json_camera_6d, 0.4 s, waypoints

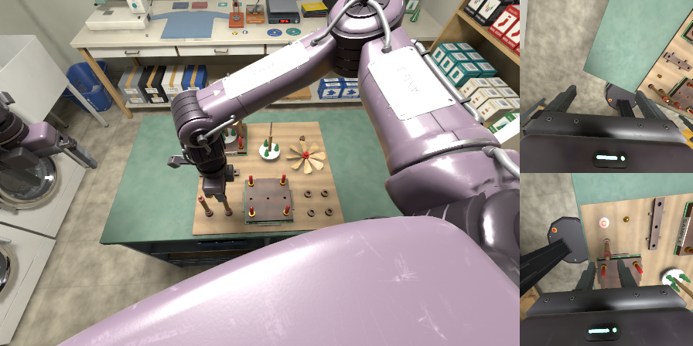R -110 52 596, 0 52 85, -4 -85 52, 40. L -457 -4 481, 0 52 85, 92 -34 21, 110. Base. Head -23 59. Camera 733, 0 -52 -85
{"right": {"position": [-0.110, 0.052, 0.596], "rotation": [-0.999, 0.036, -0.018, -0.040, -0.854, 0.520], "gripper": 0.040}, "left": {"position": [-0.457, -0.004, 0.481], "rotation": [-0.394, -0.786, 0.477, 0.919, -0.336, 0.206], "gripper": 0.110}, "base": [0.000, 0.000, 0.000], "head": [-0.405, 1.022]}

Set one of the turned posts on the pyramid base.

{"right": {"position": [-0.111, 0.082, 0.650], "rotation": [-0.999, 0.034, -0.023, -0.041, -0.854, 0.518], "gripper": 0.040}, "left": {"position": [-0.456, -0.005, 0.482], "rotation": [-0.394, -0.786, 0.477, 0.919, -0.335, 0.207], "gripper": 0.110}, "base": [0.000, 0.000, 0.000], "head": [-0.402, 1.022]}
